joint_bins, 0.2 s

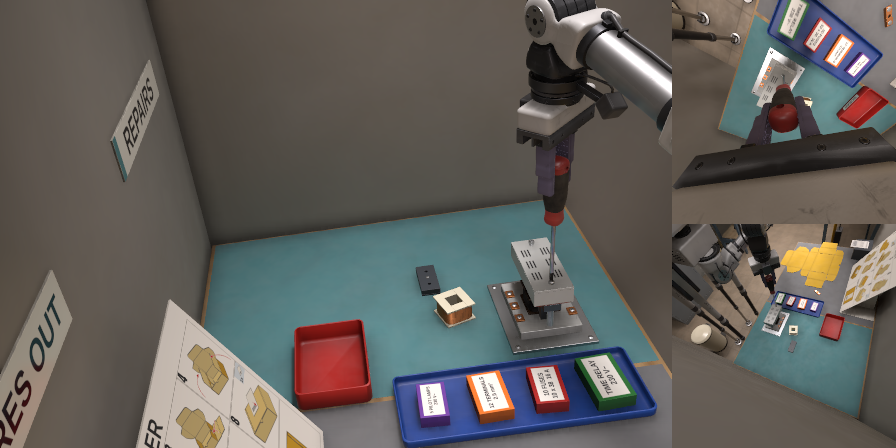R joints -63 108 57 122 -124 -106 -22, 567 -25 278, 0 0 -100, 74 67 -1, 31. Torso joints 625. Base. Camera 846 821 785, 2 -85 -53, -99 6 -13

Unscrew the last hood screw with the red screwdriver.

128 128 128 128 128 129 219 50 128 128 128 128
